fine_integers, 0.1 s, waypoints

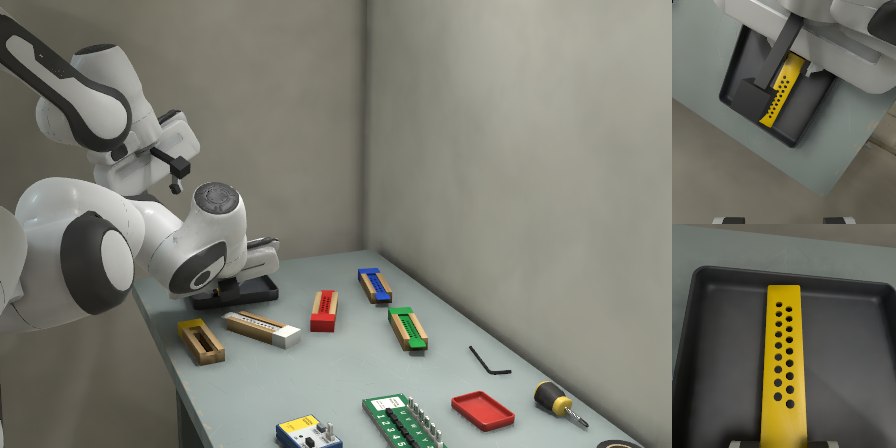R 555 383 32, 17 60 -78, 98 -6 17, 24. L 470 451 197, 37 7 -93, -84 -40 -36, 40. Camera 200 -1006 596, 36 88 -30, 93 -38 1
55484,38318,3159,-19051,-19015,-8305,2428,46982,45053,19747,-23924,15479,-3957,4049

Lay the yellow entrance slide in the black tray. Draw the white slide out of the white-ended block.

55501,38412,2659,-19071,-18991,-8251,3028,46965,45071,19752,-23901,15592,-3987,4049
